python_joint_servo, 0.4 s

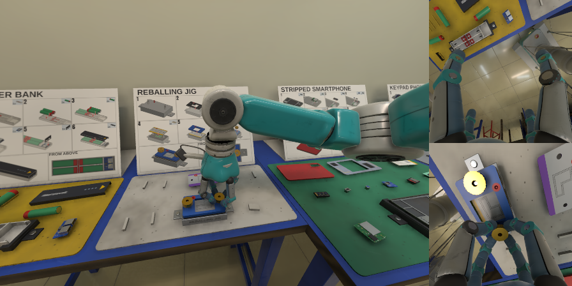R joints 38 35 -49 111 52 -103 150, 376 -169 45, 0 0 -100, 8 -100 0, 20, tips 0 -17 123, 16 0 123, 0 16 123, -17 0 123. L joints 76 71 -60 116 -81 95 -28, 405 273 269, 0 0 -100, 0 -100 0, 126, tips 0 73 123, 73 0 123, 0 -73 123, -73 0 123. Torso joints 493. Base. Camera 158 -42 314, 79 -41 -45, -46 -89 0
right.servo_j([0.662, 0.602, -0.852, 1.933, 0.913, -1.797, 2.625])
right.gripper.move(0.020)
right.move_thumb(0.000, -0.017, 0.123)
right.move_index(0.016, 0.000, 0.123)
right.move_middle(0.000, 0.016, 0.123)
right.move_ring(-0.017, 0.000, 0.123)
left.servo_j([1.330, 1.236, -1.052, 2.030, -1.421, 1.653, -0.481])
left.gripper.move(0.126)
left.move_thumb(0.000, 0.073, 0.123)
left.move_index(0.073, 0.000, 0.123)
left.move_middle(0.000, -0.073, 0.123)
left.move_ring(-0.073, 0.000, 0.123)
torso.move(0.493)
base.move(0.000, 0.000, 0.000)

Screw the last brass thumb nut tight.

right.servo_j([0.722, 0.647, -0.931, 1.933, 0.970, -1.735, 2.220])
right.gripper.move(0.029)
right.move_thumb(0.000, -0.021, 0.123)
right.move_index(0.020, 0.000, 0.123)
right.move_middle(0.000, 0.020, 0.122)
right.move_ring(-0.022, 0.000, 0.122)
